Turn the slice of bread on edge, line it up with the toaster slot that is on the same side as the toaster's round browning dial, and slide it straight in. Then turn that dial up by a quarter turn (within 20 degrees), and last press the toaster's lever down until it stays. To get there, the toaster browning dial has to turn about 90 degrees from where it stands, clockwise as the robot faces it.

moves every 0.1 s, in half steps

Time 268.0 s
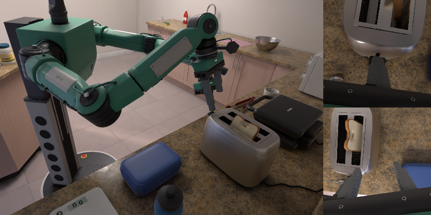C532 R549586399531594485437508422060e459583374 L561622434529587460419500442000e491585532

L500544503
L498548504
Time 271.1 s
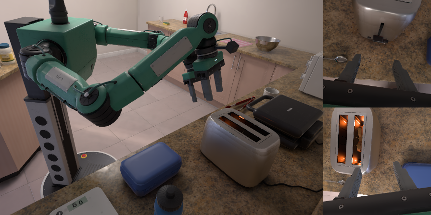C532 R549586399531594485437508422060e459583374 L550617449529587460419500441060e496585555

L497498502
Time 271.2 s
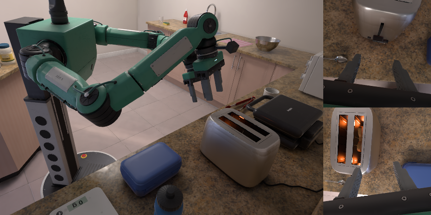C532 R549586399531594485437508422060e459583374 L550617449529587460419500441060e496585555

done
